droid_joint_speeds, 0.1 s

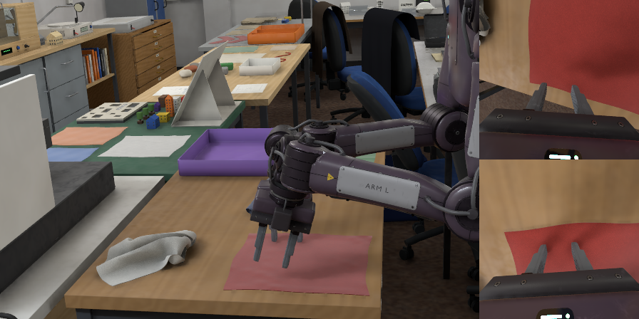R joints 7 -2 -24 86 24 -93 90, 465 -89 15, 0 0 -100, -100 -1 0, 44. L joints 4 9 -16 101 -57 -84 -11, 462 113 57, 27 0 -96, -96 -8 -27, 44. Torso joints 837. Base. Camera 232 1300 618, 22 -93 -29, -98 -21 -7

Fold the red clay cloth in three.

[0.00, 0.00, 0.00, 0.00, 0.00, 0.00, 0.00, 0.60, 0.16, -0.64, 0.53, -0.52, -0.32, -0.50, -0.48, 0.60, 0.000, 0.000, 0.000, 0.00]
